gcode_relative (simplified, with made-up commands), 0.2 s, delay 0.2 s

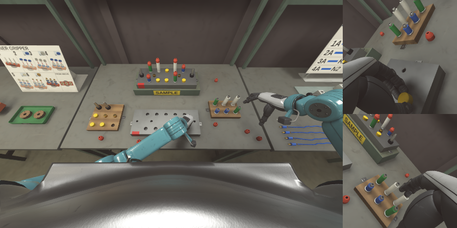R 360 -368 201, 0 0 -100, 98 20 0, 96, tips 15 -12 123, 23 106 124, 6 106 125. L 346 -80 52, 1 0 -100, -86 51 -1, 15, tips 14 -32 124, 23 -61 124, 5 -62 125. Base. Head 0 60. Camera 96 0 636, 50 0 -87, 0 -100 0

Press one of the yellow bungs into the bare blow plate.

T2 G91 G1 X0.2 Y0.1 Z1.2 A-0.1 B-0.2 C0.4 S18.3
T2 M100 (thumb) 0.1 1.1 0.3
T2 M100 (index) 0.1 -2.2 0.2
T2 M100 (middle) 0.0 -2.1 0.1
